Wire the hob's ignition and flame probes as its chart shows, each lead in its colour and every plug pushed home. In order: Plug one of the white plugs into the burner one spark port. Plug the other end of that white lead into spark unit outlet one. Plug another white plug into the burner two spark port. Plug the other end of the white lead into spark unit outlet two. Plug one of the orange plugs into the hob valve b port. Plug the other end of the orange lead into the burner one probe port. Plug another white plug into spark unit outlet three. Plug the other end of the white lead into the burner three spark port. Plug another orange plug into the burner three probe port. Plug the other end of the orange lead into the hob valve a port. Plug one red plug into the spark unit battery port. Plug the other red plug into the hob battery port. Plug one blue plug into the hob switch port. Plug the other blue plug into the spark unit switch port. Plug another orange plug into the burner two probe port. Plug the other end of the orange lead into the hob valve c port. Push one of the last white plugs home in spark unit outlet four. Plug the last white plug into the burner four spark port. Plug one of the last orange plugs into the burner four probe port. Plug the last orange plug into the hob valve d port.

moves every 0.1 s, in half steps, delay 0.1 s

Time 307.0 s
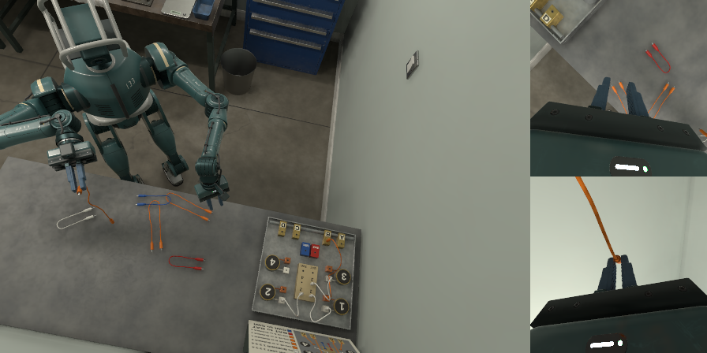C566 R404723320536500407593499536010e309734360 L495794347517595474409505460030e485762433

hold
hold
hold
hold
hold
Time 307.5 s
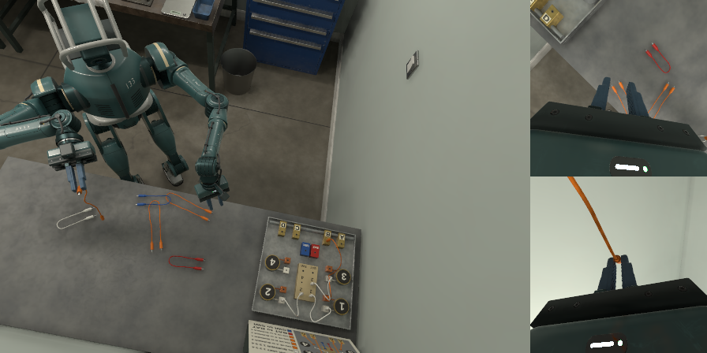C566 R404723320536500407593499536010e309734360 L495794347517595474409505460030e485762433

hold
L493502504499502498500
L482504507499504498500
L472508511497506500500
L462510514496506498500
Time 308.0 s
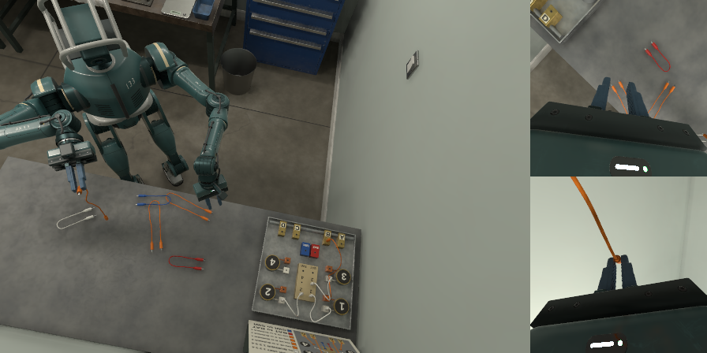C566 R405723320536500407593499536010e309734360 L493795348517595474408506461030e486763434

L453512516493508498500
L445514516493510498505
L441514517493510498500
L442514518495510497500
L439516515495512497497
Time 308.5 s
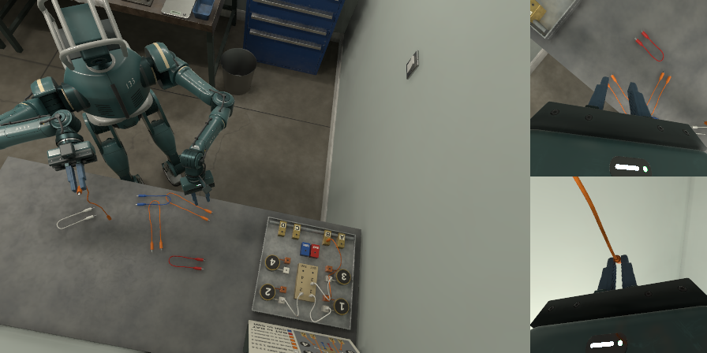C566 R404723320536500407593499536010e309734360 L480798352517593466405505468035e491767439

L440516512493512498500
L440516512494510500500e501504502
L441518514494510500500
L441516511494510500500
L440518510494510500500
